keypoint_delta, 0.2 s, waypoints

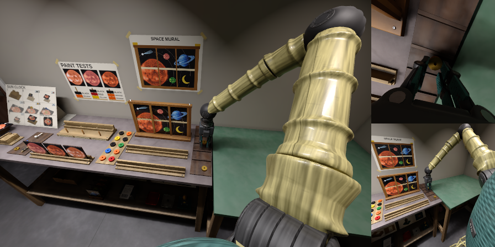R 116 627 632, -1 100 1, 99 1 -12, 28. Base. Head -38 37. Camera 661, 0 60 80, 100 0 0

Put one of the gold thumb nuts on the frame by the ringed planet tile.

R495450501530499495475499503 B500500500
